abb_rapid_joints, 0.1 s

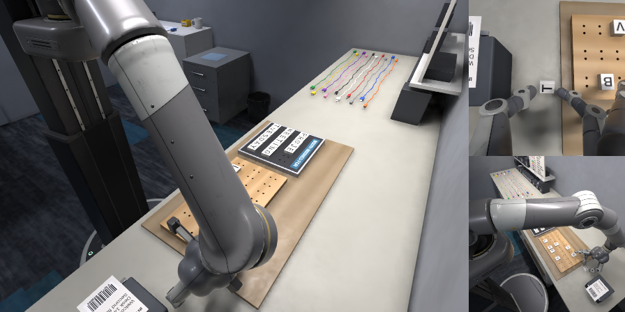R joints 31 86 10 55 -40 79 -118, 542 -272 830, -43 10 -90, 21 98 2, 38, tips 0 -32 176, 30 125 157, 0 29 178, -30 125 157. Torso joints 977. Camera 755 -492 1373, -36 71 -60, 90 44 -2
MoveAbsJ [31.4,85.9,9.5,54.7,-39.7,78.6,-118.2], vmax, fine, tool0;
g_MoveTo 37.8;
Set_thumb [0.0,-31.7,175.9];
Set_index [30.3,124.9,156.6];
Set_middle [0.0,29.4,178.3];
Set_ring [-30.3,124.5,156.9];
Set_torso [977.4];

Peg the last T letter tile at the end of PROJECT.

MoveAbsJ [31.7,86.0,9.8,55.1,-39.4,77.7,-118.1], vmax, fine, tool0;
g_MoveTo 37.4;
Set_thumb [0.0,-31.6,176.0];
Set_middle [0.0,29.3,178.3];
Set_ring [-30.3,124.6,156.8];
